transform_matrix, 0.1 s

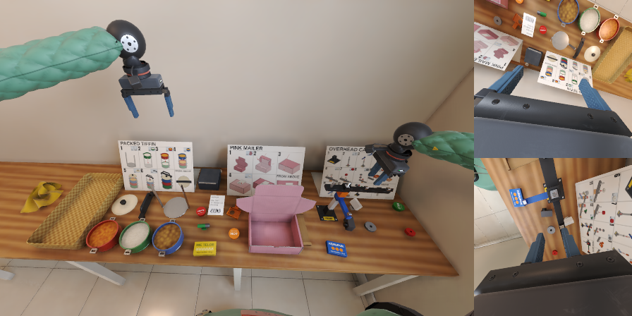R 550 -587 329, 0 1 -100, 99 -14 0, 34. L 698 245 565, 0 0 -100, 0 100 0, 110. Base. Camera 143 -5 864, 72 -5 -69, -7 -100 0
right matrix: 0.144 0.990 -0.001 0.550 0.990 -0.144 0.013 -0.587 0.012 -0.003 -1.000 0.329; gripper: 0.034
left matrix: -1.000 -0.001 -0.002 0.698 -0.001 1.000 -0.001 0.245 0.002 -0.001 -1.000 0.565; gripper: 0.110
base: 0.000 0.000 0.000

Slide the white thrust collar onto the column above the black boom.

right matrix: 0.144 0.990 -0.001 0.550 0.989 -0.144 0.014 -0.587 0.014 -0.003 -1.000 0.328
left matrix: -1.000 -0.001 -0.003 0.699 -0.001 1.000 0.002 0.245 0.003 0.002 -1.000 0.565
base: 0.002 -0.003 -0.075
